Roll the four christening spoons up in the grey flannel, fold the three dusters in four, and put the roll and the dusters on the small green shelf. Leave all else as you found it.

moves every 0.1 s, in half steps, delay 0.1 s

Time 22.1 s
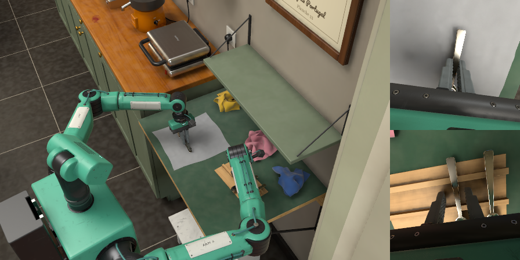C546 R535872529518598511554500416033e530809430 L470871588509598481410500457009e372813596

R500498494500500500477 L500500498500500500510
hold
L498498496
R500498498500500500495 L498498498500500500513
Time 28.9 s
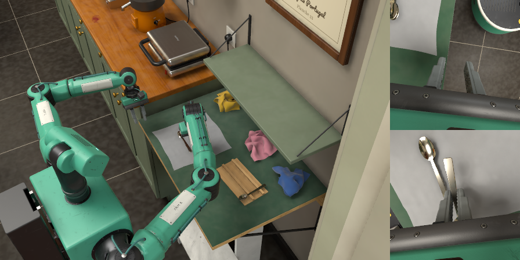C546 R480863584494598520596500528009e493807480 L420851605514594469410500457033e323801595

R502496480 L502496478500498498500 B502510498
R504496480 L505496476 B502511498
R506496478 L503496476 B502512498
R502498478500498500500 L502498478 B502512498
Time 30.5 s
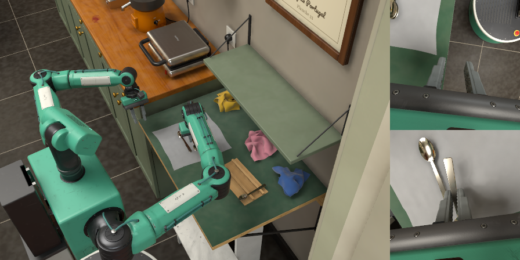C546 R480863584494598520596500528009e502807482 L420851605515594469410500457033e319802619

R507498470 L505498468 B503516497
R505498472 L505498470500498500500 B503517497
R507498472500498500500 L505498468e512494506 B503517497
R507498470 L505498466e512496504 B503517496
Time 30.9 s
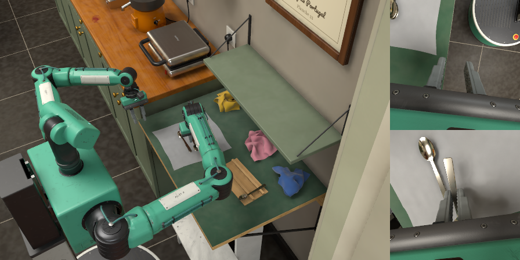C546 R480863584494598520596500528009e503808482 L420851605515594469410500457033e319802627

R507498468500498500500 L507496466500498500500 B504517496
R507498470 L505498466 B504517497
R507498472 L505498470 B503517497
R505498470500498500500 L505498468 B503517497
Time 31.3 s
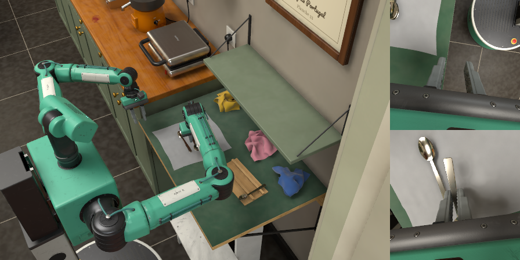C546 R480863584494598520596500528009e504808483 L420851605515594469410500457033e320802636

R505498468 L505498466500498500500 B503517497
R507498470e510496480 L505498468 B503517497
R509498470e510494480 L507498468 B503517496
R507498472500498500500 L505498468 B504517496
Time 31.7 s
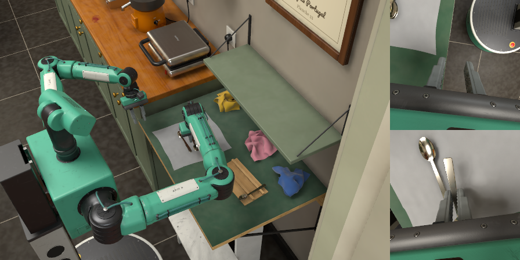C546 R480863584494598520596500528009e505808483 L420851605515594469410500457033e321802644

R507500470 L505498468500498500500 B504516497
R507498470 L505496468 B503516497
R507496470498498500500 L505498466 B503517497
R505496472 L505498468 B503517497
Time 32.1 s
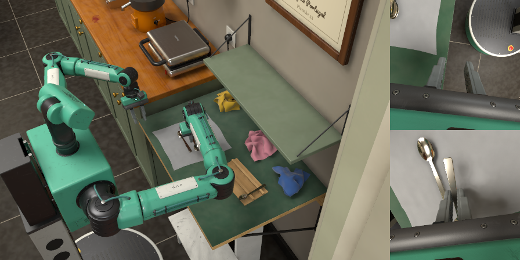C546 R480863584494598520596500528009e505807483 L420851605515594469410500457033e324803653

R505498472 L505498470500498500500 B503516497
R507500472 L505498470 B503516497
R509498470502498500500 L505498468 B503516497
R505498474 L505498470 B503515497
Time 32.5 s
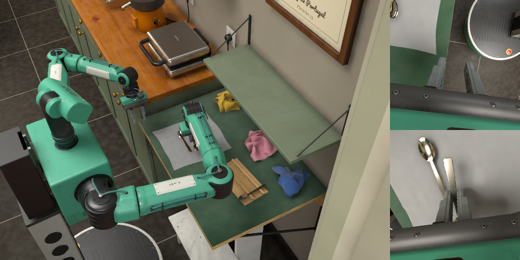C546 R480863584494598520596500528009e504807483 L420851605515594469410500457033e328804661

R505498474 L505498472500498500500 B503515497
R505498474 L505498472 B503515497
R505498474500498500500 L503498472 B503514497
R505498476e504494482 L503498472 B503514497
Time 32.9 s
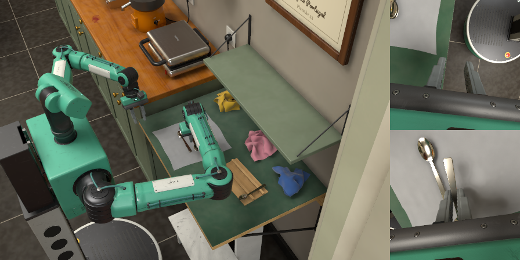C546 R480863584494598520596500528009e503808483 L420851605515594469410500457033e332805669

R507498476 L505498472 B503514497
R505498476 L505498476500498500500 B502513498
R505498476 L503498474 B502513498
R504498478500498500500 L503498476 B502512497
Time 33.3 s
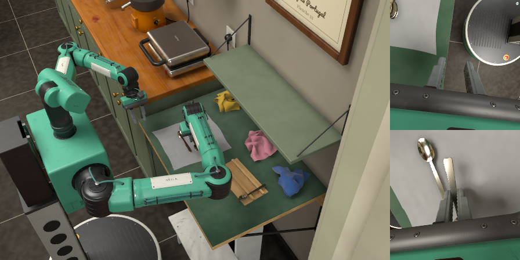C546 R480863584494598520596500528009e502807483 L420851605515594469410500457033e336806675

R504498478 L502498478 B502512497
R504498480 L504498478500498500500 B502511498
R504498480 L502498478 B503511498
R502498480 L502498478 B502511498
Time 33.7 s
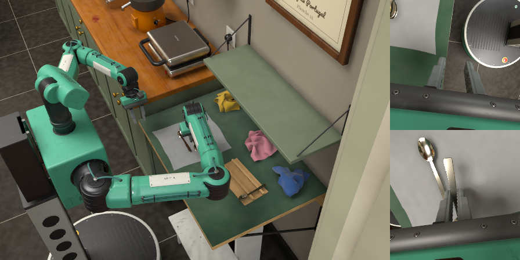C546 R480863584494598520596500528009e501807482 L420851605515594469410500457033e340807681

R502498482 L502498480e524496499 B502510498
R502498482500498500500 L500498482 B502509498
R504498484 L502498482 B502508499
R502500484 L504498482 B501508499
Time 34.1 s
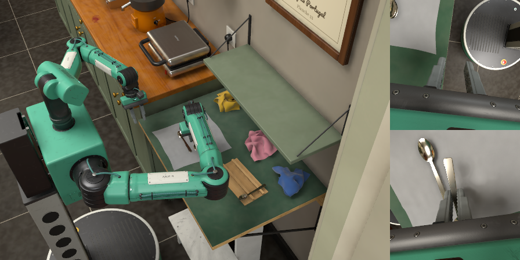C546 R480863584494598520596500528009e500807482 L420851605515594469410500457033e344807685

R502498486 L502498484500498500500 B501508499
R502498488 L500498486 B501507498
R502498488 L500498488 B501506498
R502498488 L502498488 B501506499
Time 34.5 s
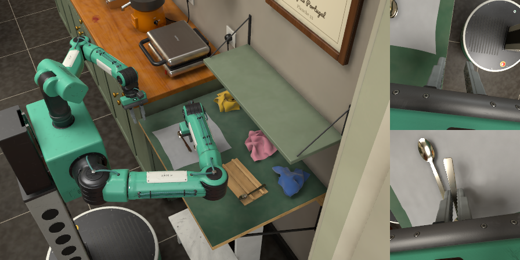C546 R480863584494598520596500528009e499807482 L420851605515594469410500457033e347807688

R500498490 L500498488 B502505499
R500498492 L500498490 B501504499
R502498492 B501504500
R500496492 L500498492 B501503500
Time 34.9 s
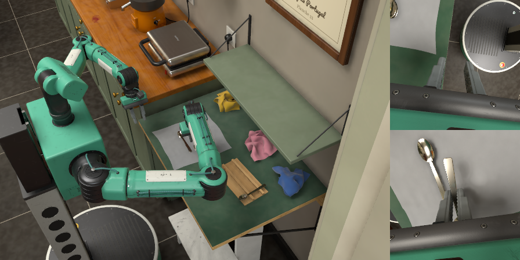C546 R480863584494598520596500528009e498807482 L420851605515594469410500457033e350808690

R498498494 L498498494 B500502499
R500498494500498500500 L500500494 B500502499
L500498494
R500498498
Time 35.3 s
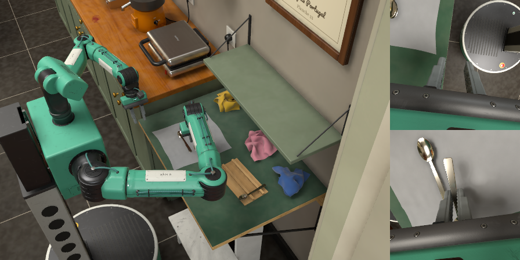C546 R480863584494598520596500528009e498807482 L420851605515594469410500457033e351808691

hold
L498498498
hold
hold
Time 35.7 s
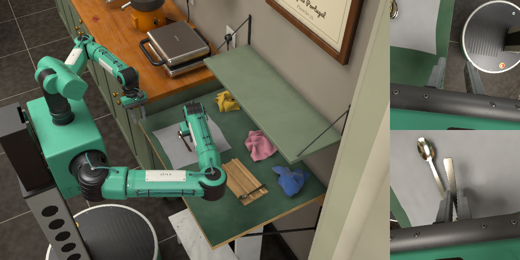C546 R480863584494598520596500528009e498807482 L420851605515594469410500457033e351808692

R477510532500490500500
R457522559500478500500
R463524553500478498500
R479520528502484498500
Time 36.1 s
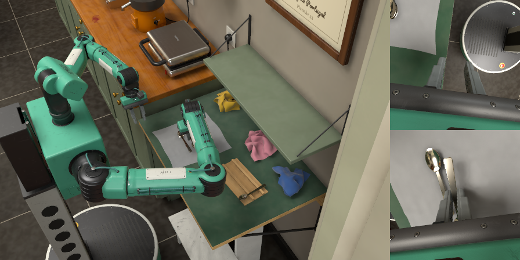C546 R476866591492598519593501536009e497809490 L420851605515594469410500457033e351808691

R490518508502492500500
R496518500
R498516498
R500512498
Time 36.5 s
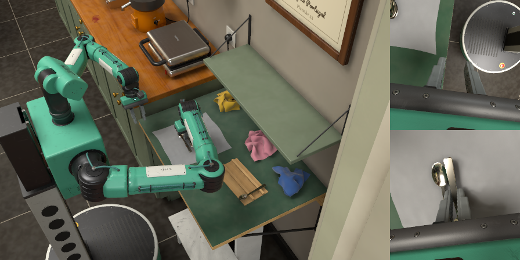C546 R473870595491598519590500543009e496812494 L420851605515594469410500457033e351808692

R500508498
R500504498500500500510
hold
R500502498
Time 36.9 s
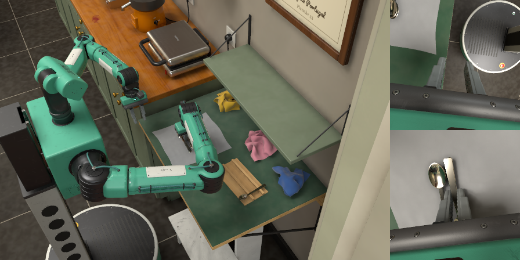C546 R473872595491598519590500543017e496813494 L420851605515594469410500457033e351808692

R502502500500500500497
hold
hold
hold
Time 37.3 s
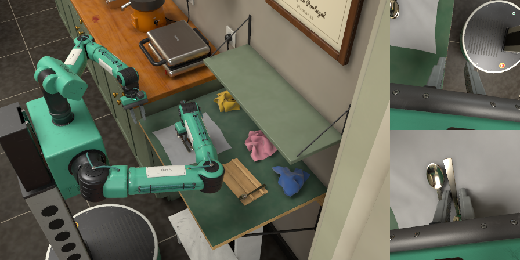C546 R473873595491598519590500543015e496813494 L420851605515594469410500457033e351808692

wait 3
R500482498
R500462498500498500503e504474500
R502456500e504470500
R502464498500502500500e502482500
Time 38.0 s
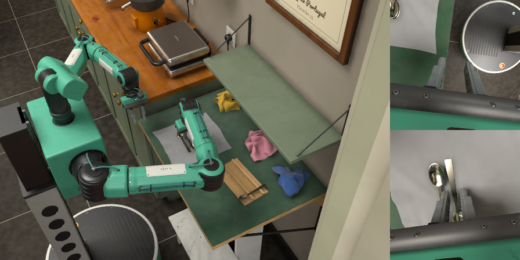C546 R474868595491598519590500544018e497811494 L420851605515594469410500457033e351808692

R504478494500512500500
R508490490500522500500
R516494480500528500500
R525496469500530500503
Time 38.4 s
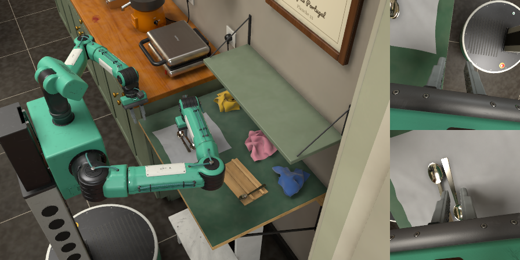C546 R475864594493598520594500533018e497808493 L420851605515594469410500457033e351808692

R533496457500530500500
R541496447500530500500
R547494439500528500500
R551496435500528500503
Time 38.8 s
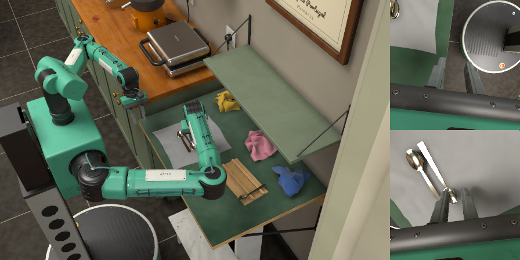C546 R483863584498598521599500510021e498808483 L420851605515594469410500457033e351808692

R556496427500530498500e496494426
R558496423500530498500e494488424
R562498419500530500500e490492422
R566498415500530500500e486496424
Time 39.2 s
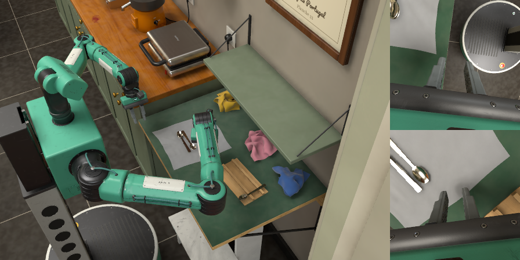C546 R496863568503598521599500488024e497806467 L420851605515594469410500457033e351808692

R566496413500530500500
R566498413500530500504
R568498413500530500500
R568498415498530500504
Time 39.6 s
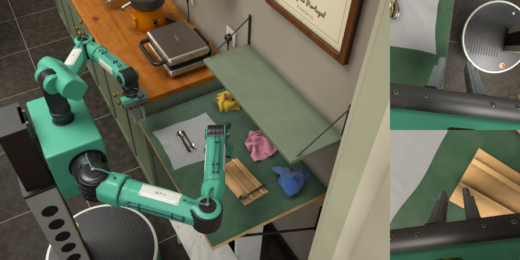C546 R511862549507598520594500465029e493805449 L420851605515594469410500457033e351808692

R564498421498530500500e479492448
R562496425500530500500e481488456
R560496429500530500500
R553498435500530500500
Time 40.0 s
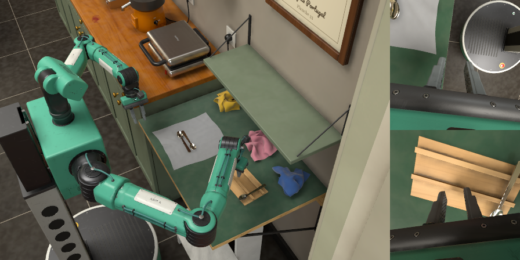C546 R525862532511598518583501445030e488804437 L420851605515594469410500457033e351808692

R549500443498530498500
R543498451498528498504
R537498461500528500500
R531498471500530500500
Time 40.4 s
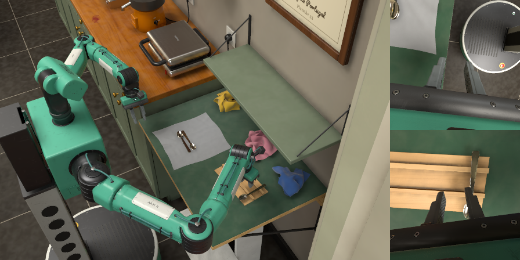C546 R536862520515598514569500428034e485804431 L420851605515594469410500457033e351808692

R522498484500528498500
R514502494500522498500
R510516502500512500500
R508530504
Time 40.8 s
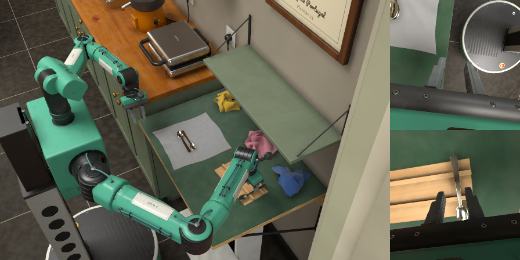C546 R541863517517598512554500416034e485804430 L420851605515594469410500457033e351808692

R506534504
R502530502e504506508
R500520500
R498512500
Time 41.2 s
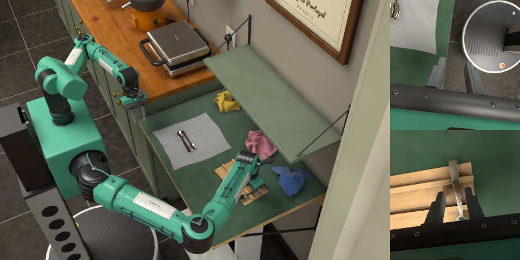C546 R542870518517598511554500416034e486806432 L420851605515594469410500457033e351808692

R498508500
R498504500
hold
hold
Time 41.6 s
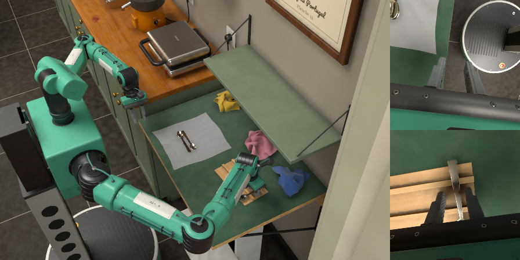C546 R542872518517598511554500416034e486807432 L420851605515594469410500457033e351808692

hold
hold
R498500502
hold
R498500502
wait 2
R498500496500500500492
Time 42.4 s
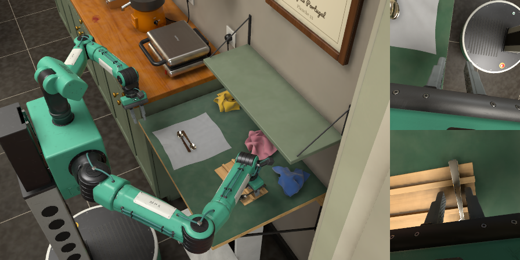C546 R542872518517598511554500416034e486807433 L420851605515594469410500457033e351808692

R500500492500500500479
R500500492
hold
hold
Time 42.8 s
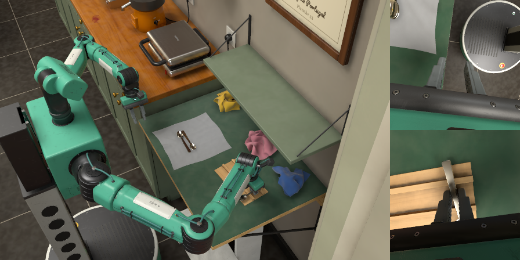C546 R542872517517598511554500416012e485807432 L420851605515594469410500457033e351808692

R498500498500500500488
hold
hold
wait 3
R498484498
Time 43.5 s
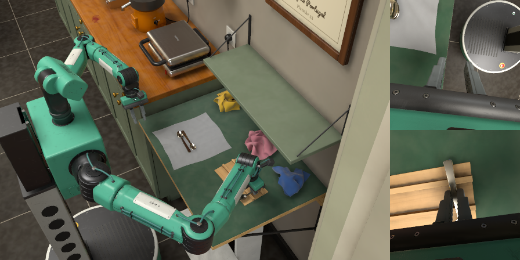C546 R542872517517598511554500416009e485807432 L420851605515594469410500457033e351808692

R496470498
R496462498
R496462498
R496468498
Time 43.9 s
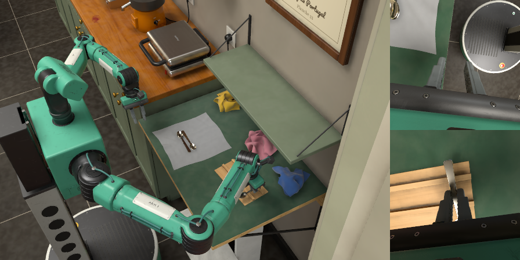C546 R542867517517598511554500416009e485806431 L420851605515594469410500457033e351808692

R496478500
R494486502500492500500
R490492504500484500500
R482496512500478500500
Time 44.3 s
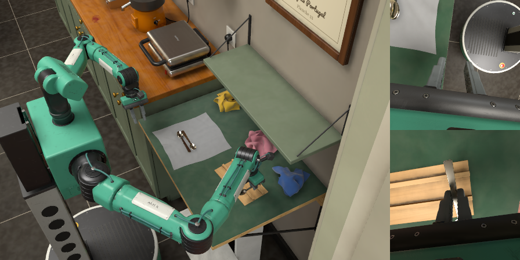C546 R541862517517598512556500417009e485804431 L420851605515594469410500457033e351808691

R476498521500474500500
R467498533500472500500e508494512
R461498541500472500500
R453498549500470500500
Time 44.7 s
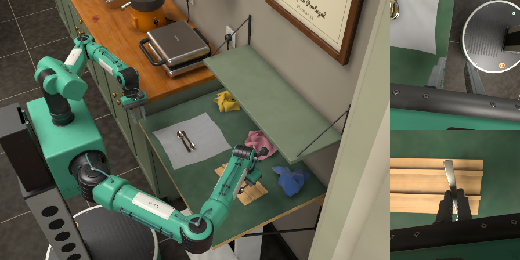C546 R536862521514598515571500429009e485804431 L420851605515594469410500457033e351808692

R447498555500470500500
R443498561500472500500
R439500567500472500500
R434500573502472500500
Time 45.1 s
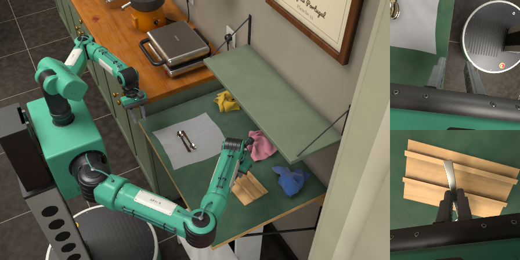C546 R526862533511598517585500447009e488804437 L420851605515594469410500457033e351808692

R432498575502472500500e521502552
R430498577500472500500e523500563
R430498579500472500500e523500569
R430500579500472500500
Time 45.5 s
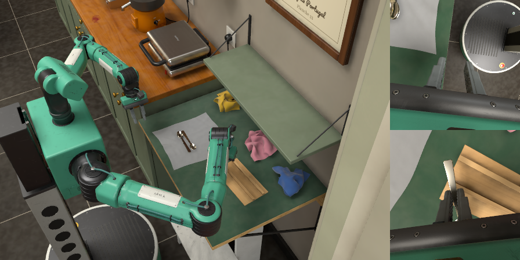C546 R511862550507598520594500466009e493805448 L420851605515594469410500457033e351808692

R430498581500470500500
R432500577500472502500
R434500575502472502500
R436500573502470500500e508502576
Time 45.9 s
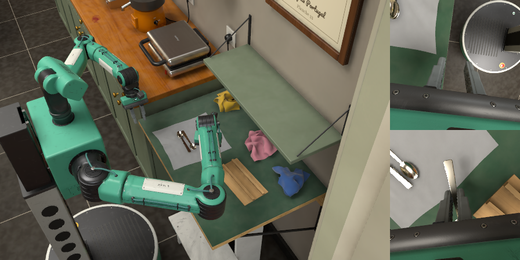C546 R496863568502598520599500487009e497806464 L420851605515594469410500457033e351808692

R438500569502472500500e506496574
R445500563500472500500e502502570
R449500555500472500500
R455500547502472500500
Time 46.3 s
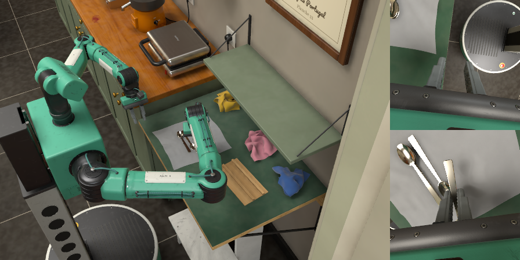C546 R483863584498598520600500510009e498807481 L420851605515594469410500457033e351808692

R461502541502472500500
R471500533500472500500
R477500524500472500500
R486502514502476500500
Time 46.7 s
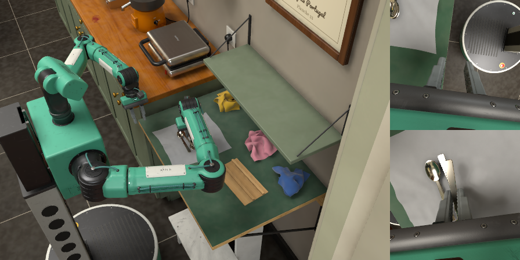C546 R475864593493598520595500531009e497808492 L420851605515594469410500457033e351808692

R494506504502484500500
R498514500500492500500
R500524498
R500524498
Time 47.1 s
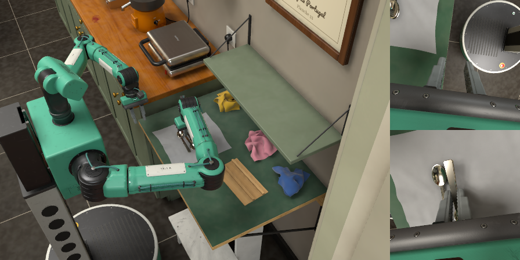C546 R473866595491598519590500543009e497810495 L420851605515594469410500457033e351808692

R498520496
R498514496
R500510498
R500506498
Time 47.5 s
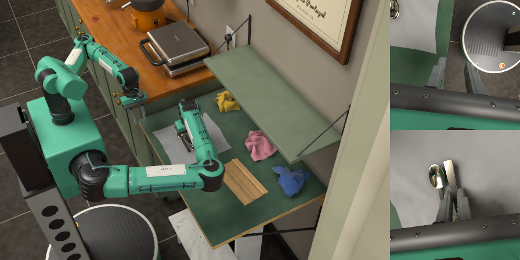C546 R473871595491598519590500543009e496812495 L420851605515594469410500457033e351808692

hold
R498500498
hold
hold
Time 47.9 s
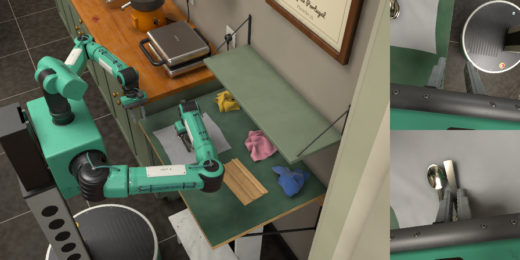C546 R473872595491598519590500543009e496813495 L420851605515594469410500457033e351808692

hold
hold
hold
R500498496
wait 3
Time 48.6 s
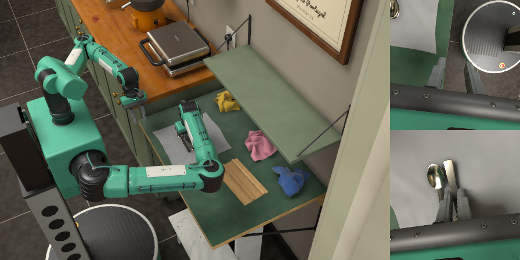C546 R473872595491598519590500543009e496813495 L420851605515594469410500457033e351808692

R498500496
R496500496500500500509e500496502
hold
R498498498500500500510
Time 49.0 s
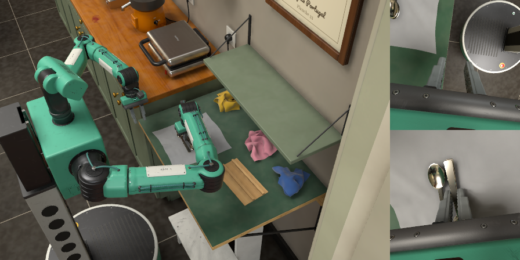C546 R473872595491598519590500543010e496813494 L420851605515594469410500457033e351808692

R500498498500500500506
hold
hold
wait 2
R498482498
